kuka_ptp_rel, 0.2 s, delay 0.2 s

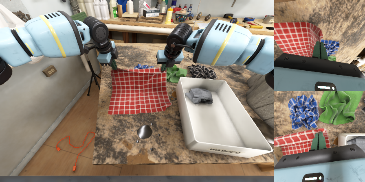R joints 123 27 -97 78 -101 72 -129, 667 -149 151, 41 2 -91, 6 -100 0, 2. L joints 126 23 -101 70 95 -70 127, 664 121 162, 29 -14 -95, 94 -17 31, 2. Torso joints 424. Base. Head 0 47. Camera 184 0 482, 68 0 -73, 0 -100 0

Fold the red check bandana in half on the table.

R: PTP_REL {A1 -0.18, A2 -1.45, A3 0.08, A4 -1.93, A5 -0.51, A6 -0.61, A7 -0.25}
R: GRIP(0.0)
L: PTP_REL {A1 -0.28, A2 0.32, A3 0.18, A4 -1.13, A5 -0.42, A6 0.48, A7 -1.44}
L: GRIP(1.6)
